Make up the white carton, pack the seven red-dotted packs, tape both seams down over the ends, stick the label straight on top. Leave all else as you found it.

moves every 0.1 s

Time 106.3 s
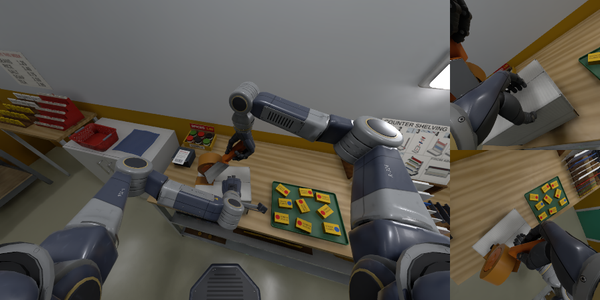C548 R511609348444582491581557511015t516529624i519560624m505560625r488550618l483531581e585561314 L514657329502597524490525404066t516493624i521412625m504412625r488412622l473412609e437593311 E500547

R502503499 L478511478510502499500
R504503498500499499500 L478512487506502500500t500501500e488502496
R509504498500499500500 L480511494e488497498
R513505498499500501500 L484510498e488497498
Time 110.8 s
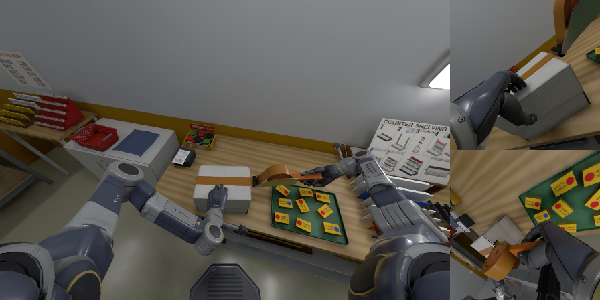C548 R593648347401505489504599513015t517531624i518562624m505561625r488551618l483531581e612596280 L502662324504593538488538408069t515495624i521411625m504411625r488411622l473410609e430594308 E500547

R492499496 L498507498
R493499496
R493500496
R493500497
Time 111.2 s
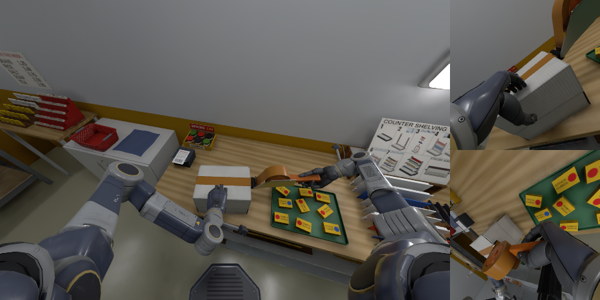C548 R591649345401506489504599513015t517532624i518562624m505561625r488551618l483531581e612598277 L502661324504593537488538408069t515495624i521411625m504411626r488411622l473410609e430594308 E500547

R493499498
R493498498 L498507498m501511500
Lm501511500
hold
hold
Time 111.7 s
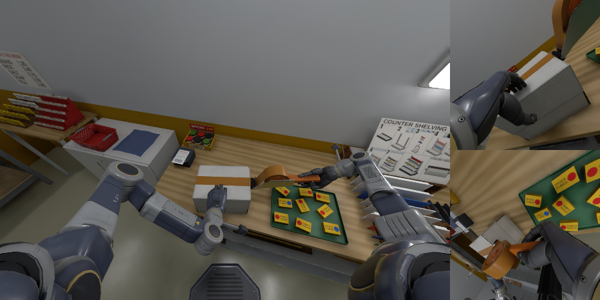C548 R590649345401506489505599513015t517532624i518563624m505561625r488550618l483531581e612599275 L501661324504593537488538408069t515495624i521411625m504411625r488411622l473410609e429594308 E500547

R494505499e497499504
R494511499
R493513499
R493513499
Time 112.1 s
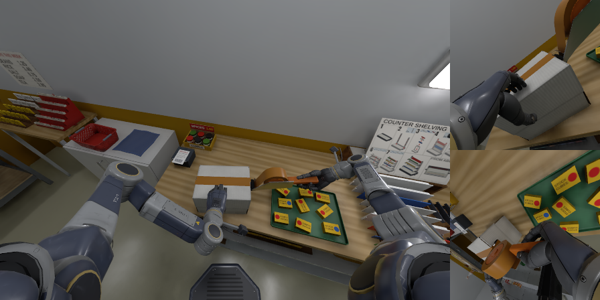C548 R590653345401506489505599513015t518532624i518563624m505561625r488550618l483531581e611599277 L501661324504593537488538408069t515495624i521411625m504411625r488411622l473410609e429594308 E500547

R493512499 Lm501511500
R493510499
R496500499500500501500
R500489498499500499500
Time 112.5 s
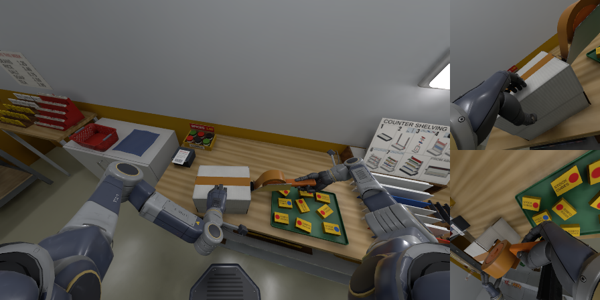C548 R589658345401507489506599512015t518532624i518563624m505562625r488550618l483531581e610600279 L501661324504593537488538408069t515495624i521411625m504412625r488411622l473410609e429594308 E500547

R507480497498501496500 Lm501510500
R513474496497502494500
R516470496497501493500
R518467496498501492500e516479492 Lm500510500
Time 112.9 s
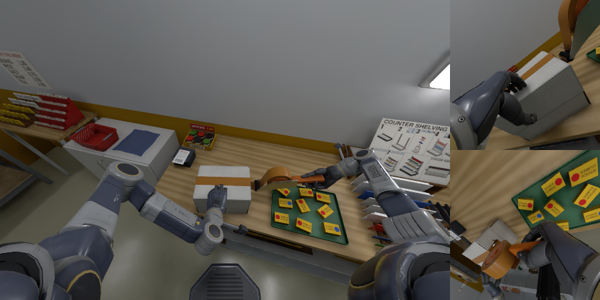C548 R595648344402517491517598508015t518532624i518563624m505562625r488550618l483531581e616596273 L502661324504593537488538408069t515495624i521411625m504412625r488411622l473410609e430594308 E500547

R520462497498501491500
R521459498499500491500
R517464498500500493500
R512473498500500495500
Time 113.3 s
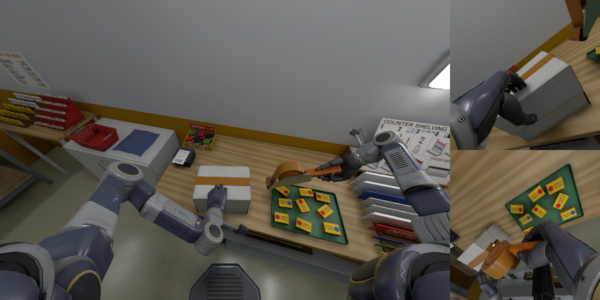C548 R604632344406532491531595506015t518532624i518563624m505562625r488550618l483531581e622586270 L502662324504593537488537408069t515495624i521411625m504412625r488411622l473410609e430594308 E500547

R506485499
hold
R498499499
Lm500509501
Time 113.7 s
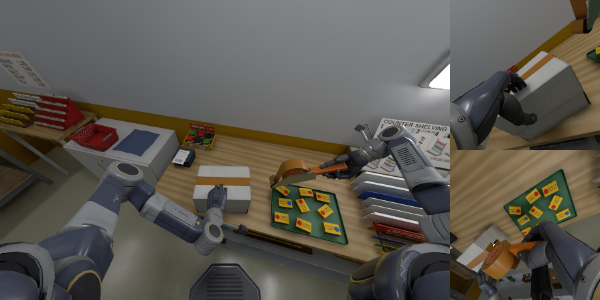C548 R606629344407534491534594506015t518532624i518563624m505562625r488550618l483531581e623583270 L502661324504593537488537408069t515495624i521411625m504412625r488411622l473410609e430594308 E500547

R497497499500500500500 L499504499495500500500t500503500i500497500m500506501r500496500l500496499
R487487500500499492500 L498488506491499501500t500505500i500495500m500503501r500495500l500495498
R475476501500498484500e508482494 L496470514486499502500i500496500m501502501e484471507
R471473500501498482500 L492458518485499502500m500495500e480461508
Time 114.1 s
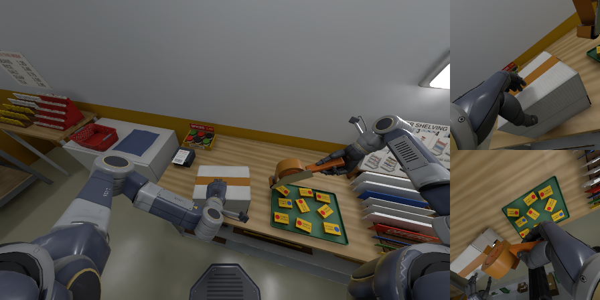C548 R599623344414550489550586507015t518532624i518563624m505562625r488550618l483531581e625579268 L500653327502597524489524404074t515499624i521407625m504414626r487407622l473405607e425588309 E500547

R474475498501499484500 L489457518484499503500m500493499e478460505
R481481498500499489500 L483461519483500503500m500494499e474460499
R488488498500499494500 L477464520482501502500
R495494499500500498500 L471467521481501502500m500498500
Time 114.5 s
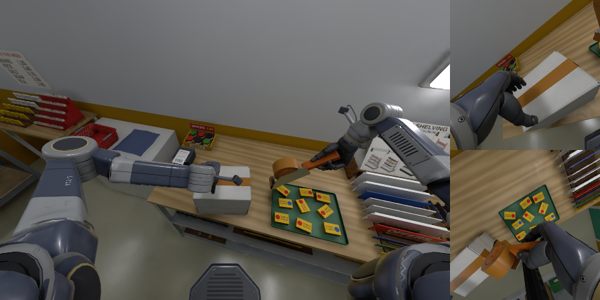C548 R593617344424564489564577508015t518532624i518563624m505562625r488550618l483531581e627572269 L492636336497600498488498401078t515500624i521407625m504407625r487406622l473405607e414570309 E500547

R498497499500500500500 L466470520481501502500
L462472514485502500500
Re499501502 L459473507491503499500e470480475
L456475498498503499500e468483469
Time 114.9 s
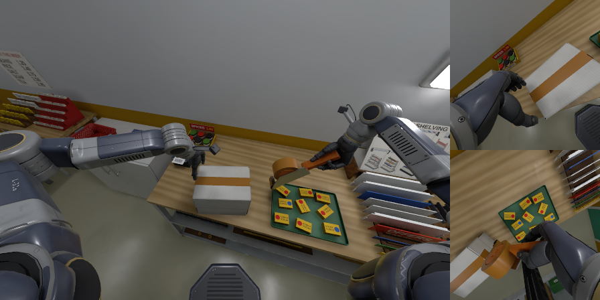C548 R593617344424564489564576508015t518532624i518563624m505562625r488550618l483531581e626572269 L475624341497598480485479403078t515500624i521407625m504407625r487406622l473405607e401559299 E500547

L454477492503503498500e462489458
L452478488505503497500e463492450
L452478487506504497500
L453478488507504497500
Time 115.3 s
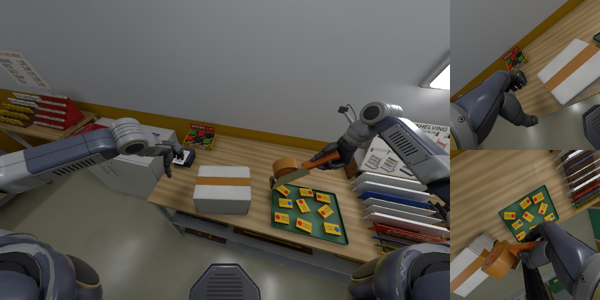C548 R594617344424564489564577508015t518532624i518563624m505562625r488550618l483531581e627572269 L455614337500599488479488403078t515500624i521407625m504407625r487406622l473405607e385555277 E500547

L453480487508503497500
L453481484510503497500e482506428
L453482480513504497500
L453483477515504497500
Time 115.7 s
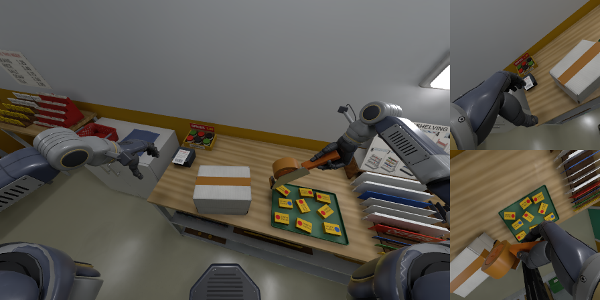C548 R593617344424564489564577508015t518532624i518563624m505562625r488550618l483531581e627572269 L435605331505600506473507404078t515500624i521407625m504407625r487406622l473405607e377558244 E500547

L455485476515504497500
L467489483511502498500e512521447
L482494491507501499500e510517476
L490496496504502500500e510546493
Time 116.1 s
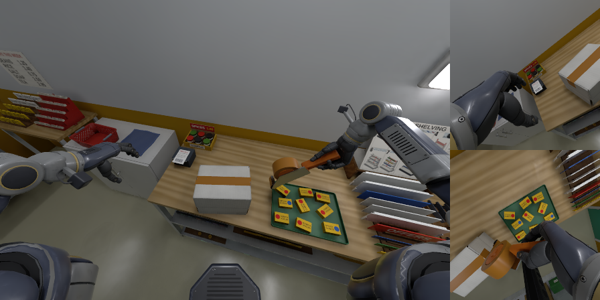C547 R594617344424564489564576508015t518532624i518563624m505562625r488550618l483531581e627572270 L423601326508597521470523407078t515500624i521407625m504407625r487406622l473405607e382570221 E500547

L489497495503502500500e519575505
L487498493503501499500e523568507
L487497491504500499500e522547505
L488496491504500499500e518533505
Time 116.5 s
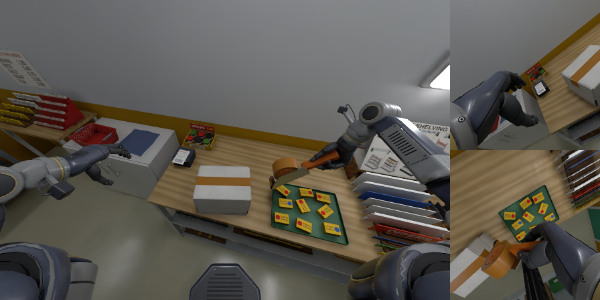C548 R593617344424564489564576508015t518532624i518563624m505562625r488550618l483531581e627572269 L418599323510596527470529409078t515500624i521407625m504407625r487406622l473405607e391597221 E500547

R500498497 L488496491504501499500e517528507
L484495490505502499500e521531509
L481494489507502499500e523530510
L486496493505501499500e515519507
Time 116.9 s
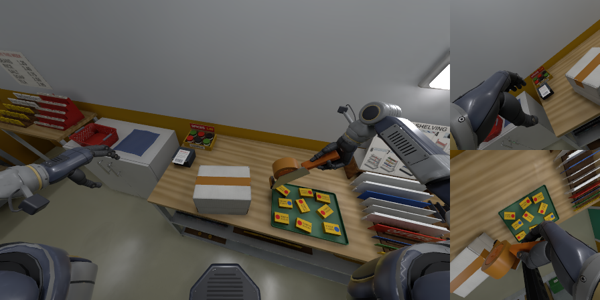C548 R593617344424564489564576508015t518532624i518563624m505562625r488550618l483531581e627572270 L411597320513593535468537413078t515500624i521407625m504407625r487406622l473405607e400611225 E500547

L494498496e505506504
L499499498e500500501
hold
hold
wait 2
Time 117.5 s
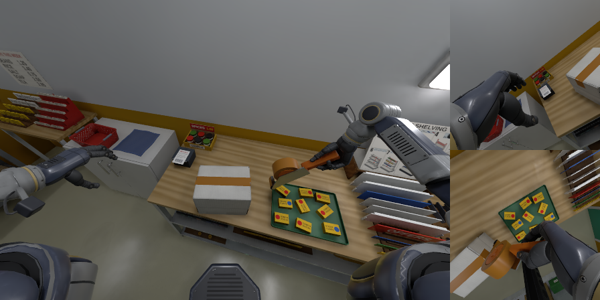C548 R593617344424564489564576508015t518532624i518563624m505562625r488550618l483531581e627572270 L410597320513593535468537413078t515500624i521407625m504407625r487406622l473405607e402613225 E500547

R498499498
hold
hold
hold
R500499498 L499501498
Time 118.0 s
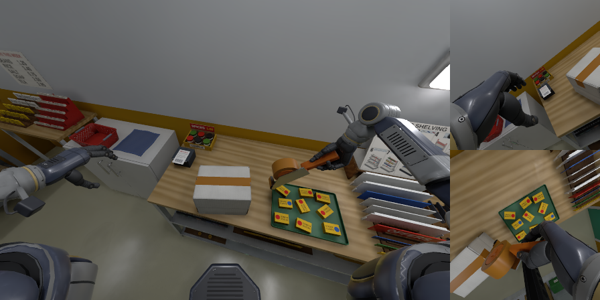C548 R593618344424564489564576508015t518532624i518563624m505562625r488550618l483531581e627572269 L410597320513593535468537413078t515500624i521407625m504407625r487406622l473405607e402613225 E500547

R500504498e500506501 L499506498e500506500
R500512499e500514501 L500513498e499514501
R499519499e500520501 L500520499e500520501
R499524499e499523501 L500525499e504524500
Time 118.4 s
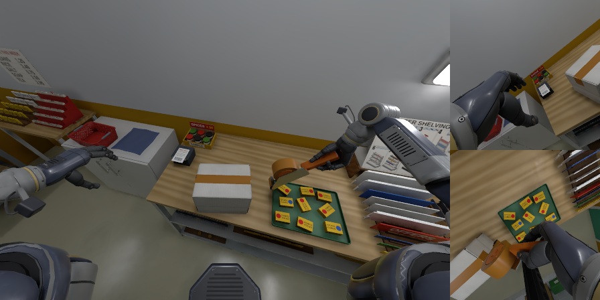C548 R593618344424564489564576508015t518532624i518563624m505562625r488550618l483531581e627572270 L410597320513593535468537413078t515500624i521407625m504407625r487406622l473405607e402613225 E500547

R500522499e499522500 L499523499e503522500
R500517499e500520501 L500518498e500519500
R500515498e500519501 L499517498e498518501
R500518498e500520501 L499519498e499520500
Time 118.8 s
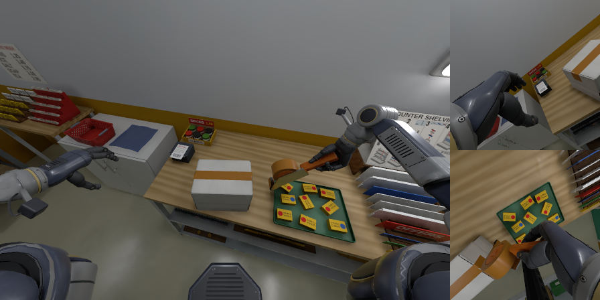C548 R593619344424564489564577508015t518532624i518563624m505562625r488550618l483531581e626573269 L410598320513593535468537413078t515500624i521407625m504407625r487406622l473405607e403614225 E500547

R500518498e500520501 L500519498e499519500
R500517499e500520501 L500519499e499519501
R500515499e500519501 L499517499e497518501
R500510499e500515501 L499511499e494513501
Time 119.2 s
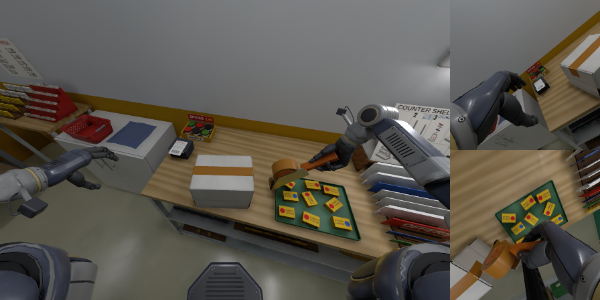C548 R593619344424564489564576508015t518532624i518563624m505562625r488550618l483531581e627573269 L410598320513593535468537413078t515500624i521407625m504407625r487406622l473405607e403613225 E500547

Re500507501
R499498498
hold
hold
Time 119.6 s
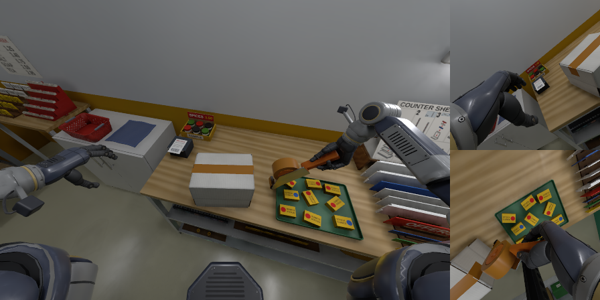C548 R593617344424564489564576508015t518532624i518563624m505562625r488550618l483531581e627572269 L410597320513593535468537413078t515500624i521407625m504407625r487406622l473405607e401612225 E500547

hold
R496499518505494496500
R492499536509488490500
R490499543510487488500
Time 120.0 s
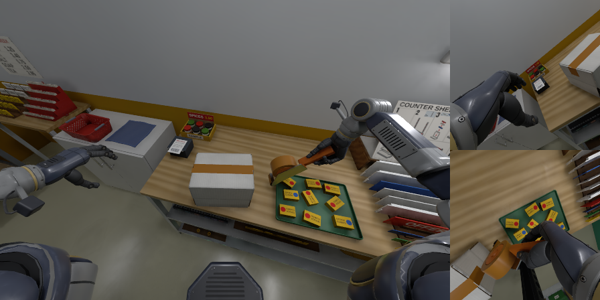C548 R592618352431571487569570519015t518532624i518563624m505562625r488550618l483531581e624570277 L410597320513593535468537413078t515500624i521407625m504407625r487406622l473405607e401612226 E500547

R490499543510487488500e483489534
R490499542511487488500e482489532
R491499541511487488500e481492528
R491499540511486488500e480493526
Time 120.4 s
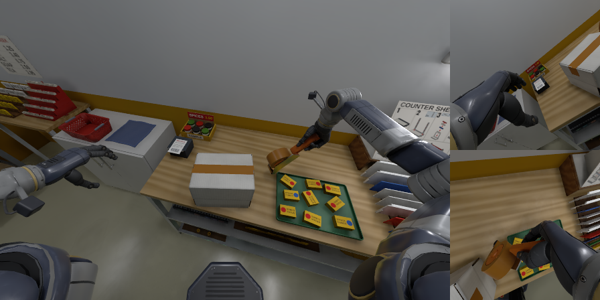C548 R588619371449585486574552543015t518532624i518563624m505562625r488550618l483531581e616566290 L410597320513593535468537413078t515500624i521407625m504407625r487406622l473405607e402612225 E500547

R491499541511486488500e478494526
R491499542511487488500e477496524
R491500542511487488500e476496523
R491500541511487488500
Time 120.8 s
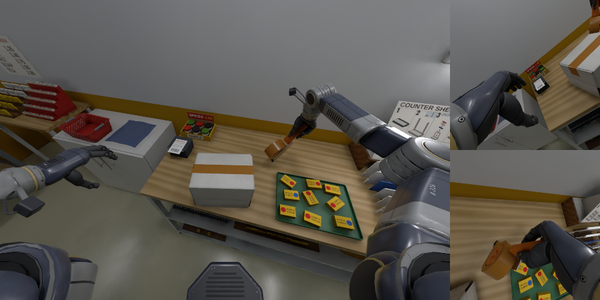C548 R585620390469595491570529565015t518532624i518563624m505561625r488550618l483531581e606564301 L410597320513593535468537413078t515500624i521407625m504407625r487406622l473405607e402612225 E500547

R491500540511487488500 L500499498
R491501540511487488500
R492503538511487488500
R494502530509489490500
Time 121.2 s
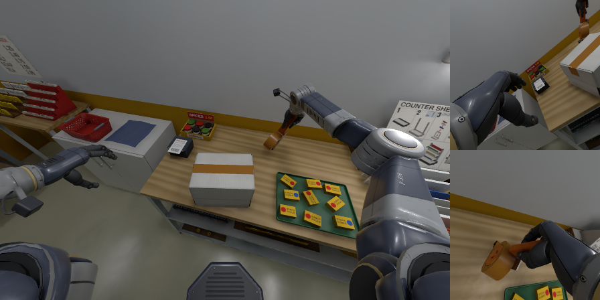C548 R582621408488599502558506581015t518532624i518563624m505561625r488550618l483531581e594565309 L410596319513593535468537413078t515500624i521407625m504407625r487406622l473405607e402612225 E500547

R496501521507493493500
R499498510504496496500
R500497501502499499500
R501497498
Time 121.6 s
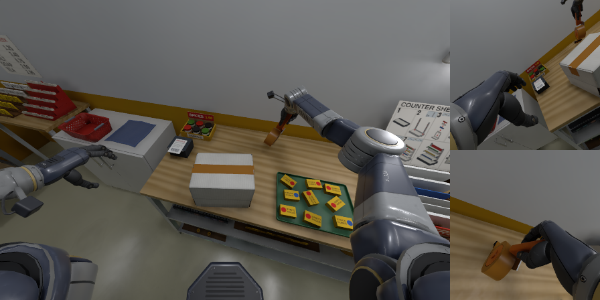C548 R581622415494600507553497585015t518532624i518563624m505561625r488550618l483531581e590566311 L410596319513593535468537413078t515500624i521407625m504407625r487406622l473405607e402612225 E500547

hold
R501498498500500500500
hold
R501503498502500501500
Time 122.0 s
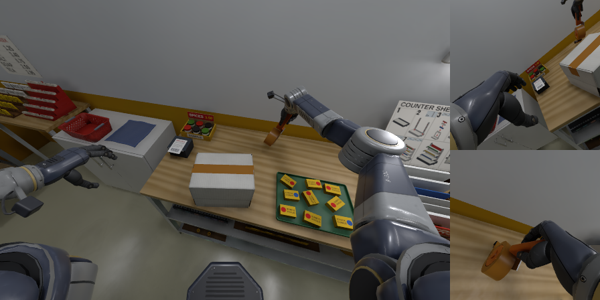C548 R581622415495600507553497585015t518532624i518563624m505561625r488550618l483531581e590566311 L410596319513593535468537413078t515500624i521407625m504407625r487406622l473405607e402612225 E500547

R502511496504500503500e509505494
R504518493506500505500
R506519492508500507500
R507518491509500508500
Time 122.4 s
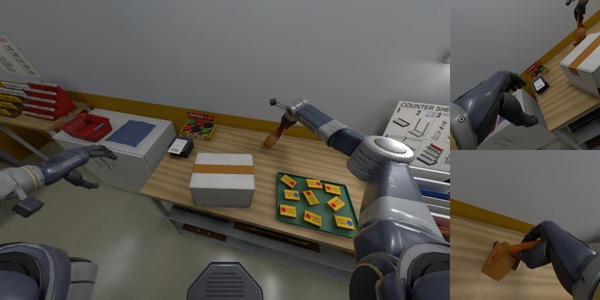C548 R582630413488598516553493584015t517532624i518562624m505561625r488550618l483531581e597571307 L410597319513593535468537413078t515500624i521407625m504407625r487406622l473405607e402612225 E500547

R507517490510500508500
R505518490509500508500
R503517493506500506500
R501513497503500504500
